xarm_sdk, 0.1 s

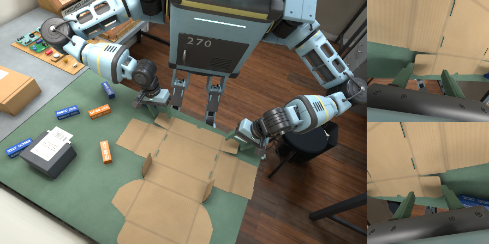R 307 -155 59, 8 33 -94, -25 -91 -34, 62. L 390 150 60, -10 -33 -94, -24 -91 35, 66. Base. Camera 839 -95 777, -58 4 -82, -10 99 12
right.set_servo_cartesian([307.1, -154.8, 59.1, -160.0, 0.6, -15.0])
right.set_gripper_position(482)
left.set_servo_cartesian([389.7, 149.8, 59.9, 159.6, 0.5, -15.0])
left.set_gripper_position(507)
base.move(0.0, 0.0, 0.0)

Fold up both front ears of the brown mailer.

right.set_servo_cartesian([302.2, -165.7, 33.5, -152.9, -0.1, -15.0])
right.set_gripper_position(463)
left.set_servo_cartesian([392.2, 160.9, 34.3, 152.5, 0.4, -15.1])
left.set_gripper_position(467)
base.move(-0.1, 0.0, 0.0)
